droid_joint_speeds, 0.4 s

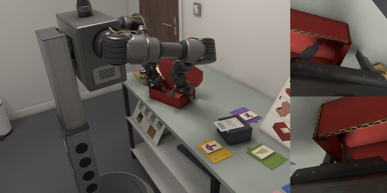R joints 80 12 -120 95 -44 -38 -32, 546 -68 25, 45 14 -88, -30 95 0, 24. L joints 80 11 -120 107 -69 -34 26, 452 133 24, 28 9 -96, -31 95 0, 110. Torso joints 805. Base. Camera -273 -1158 809, 39 78 -48, 87 -48 -8

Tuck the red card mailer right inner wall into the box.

[0.24, 0.02, 0.17, 0.26, -0.51, 0.32, 0.39, 0.78, 0.31, -0.03, 0.01, 0.36, -0.16, 0.21, 0.41, 0.00, -0.003, 0.000, 0.000, 0.000]
